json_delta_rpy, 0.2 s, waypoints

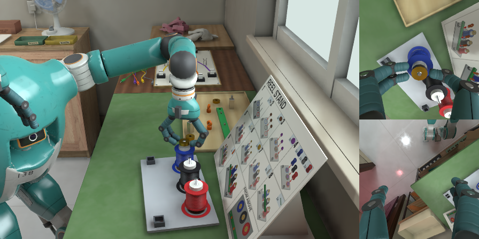R 379 -223 280, 0 0 -100, 0 100 0, 126, tips 0 -75 146, 12 74 147, -12 74 147. L 529 206 86, 1 0 -100, 99 13 0, 35, tips 0 27 129, 12 -26 131, -12 -26 131. Base. Camera 1009 -551 628, -49 74 -46, 84 54 -2

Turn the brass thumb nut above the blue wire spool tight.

{"right": {"position": {"x": 0.0, "y": -0.1, "z": -0.1}}, "left": {"position": {"x": -0.1, "y": 0.0, "z": -0.1}, "rotation": {"roll": 0.1, "pitch": 0.3, "yaw": 26.3}, "thumb": {"thumb_x": 0.0, "thumb_y": -0.1, "thumb_z": 0.0}, "index": {"index_x": 0.0, "index_y": -0.4, "index_z": -0.1}, "middle": {"middle_x": 0.0, "middle_y": -0.4, "middle_z": -0.1}}, "base": {"forward": -0.1, "left": 0.0, "turn_left": 0.0}}
